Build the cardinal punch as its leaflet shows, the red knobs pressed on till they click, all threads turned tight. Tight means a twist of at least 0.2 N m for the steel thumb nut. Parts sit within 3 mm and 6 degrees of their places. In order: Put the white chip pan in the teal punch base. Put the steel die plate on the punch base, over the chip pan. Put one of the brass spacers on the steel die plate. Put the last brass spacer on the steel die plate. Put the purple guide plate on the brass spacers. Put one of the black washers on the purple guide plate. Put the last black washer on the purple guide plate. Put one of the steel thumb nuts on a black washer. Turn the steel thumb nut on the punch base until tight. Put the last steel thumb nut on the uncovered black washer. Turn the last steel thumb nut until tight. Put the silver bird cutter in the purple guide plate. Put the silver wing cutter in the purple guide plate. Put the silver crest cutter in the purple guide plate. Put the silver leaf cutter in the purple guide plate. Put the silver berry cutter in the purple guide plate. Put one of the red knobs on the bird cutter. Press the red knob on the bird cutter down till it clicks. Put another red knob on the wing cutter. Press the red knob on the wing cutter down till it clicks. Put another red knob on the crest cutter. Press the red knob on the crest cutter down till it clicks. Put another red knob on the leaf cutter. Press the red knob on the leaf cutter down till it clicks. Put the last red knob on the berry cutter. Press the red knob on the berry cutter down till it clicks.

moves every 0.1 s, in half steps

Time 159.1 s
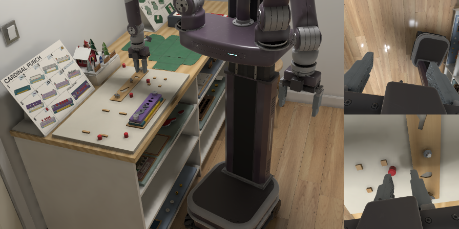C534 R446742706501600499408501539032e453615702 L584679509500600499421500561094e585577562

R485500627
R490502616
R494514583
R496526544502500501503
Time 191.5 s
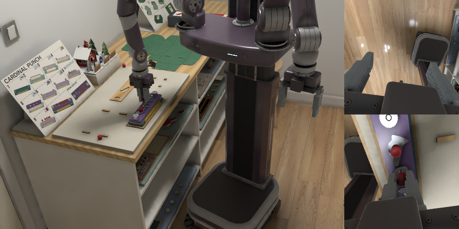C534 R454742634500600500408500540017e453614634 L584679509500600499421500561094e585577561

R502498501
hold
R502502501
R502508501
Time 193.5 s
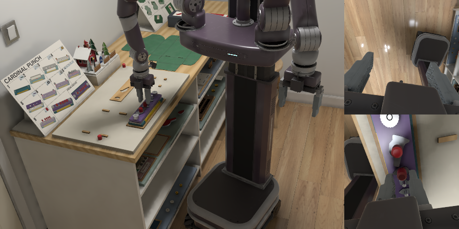C534 R455742634500600500408500540027e453615634 L584679509500600499421500561094e585577561

hold
R499498502500500500473
hold
hold
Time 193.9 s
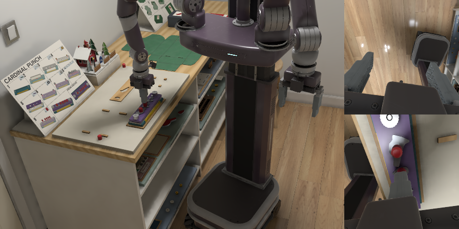C534 R454742634500600500408500540000e453615634 L584679509500600499421500561094e585577561

hold
R502500501
R502506501
R499510502
R499510502
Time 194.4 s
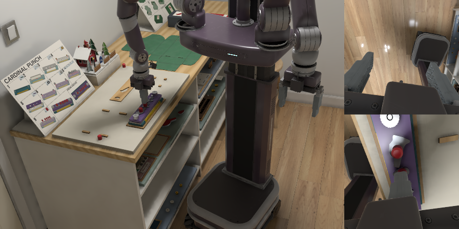C534 R455743634500600500408500540000e453616634 L584679509500600499421500561094e585577561

R499512502
R499516502
R499518502
R499520502
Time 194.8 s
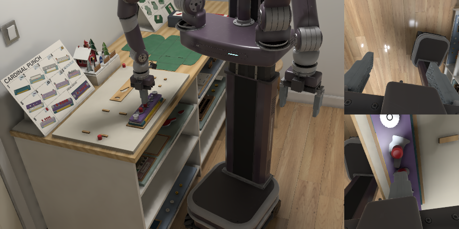C534 R455744634500600500408500540000e452616633 L585679509500600499421500561094e585577561

R499522502
hold
hold
R499516502
R498506504
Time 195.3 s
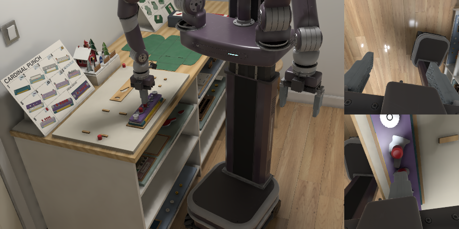C534 R455743634500600500408500540000e452616633 L585679509500600499421500561094e585577561

R500486511501498498500
R499466526500494500510
R499468565500486500509
R500486607500478500506
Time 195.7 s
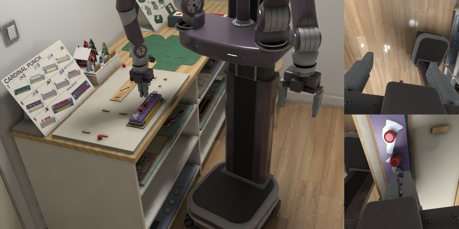C534 R454739643500600500405500533013e452611640 L584679508500600500421500561094e585577561

R499500629500474500500
R499504635502472501508
R499504635502470501500
R499502635502470501507
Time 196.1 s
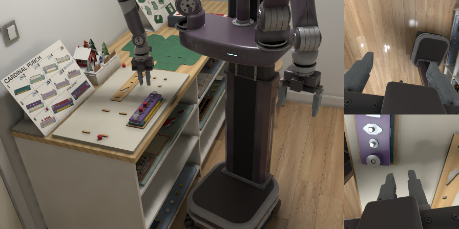C534 R454739671500600498401500512031e448612669 L584679509500600499421500561094e585577561

R501502634502470501500
R500504632504472500506
R500514623504474500500
R501526606503478499500
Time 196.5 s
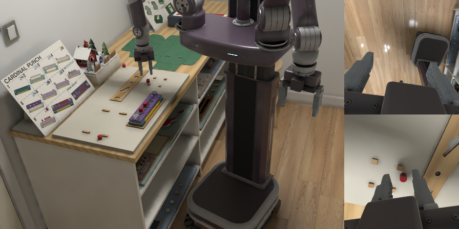C534 R454742697500600499400500492037e455614694 L584679509500600499421500561094e585577561

R499536565502486501500
R498540528502492501500
R499528506
hold
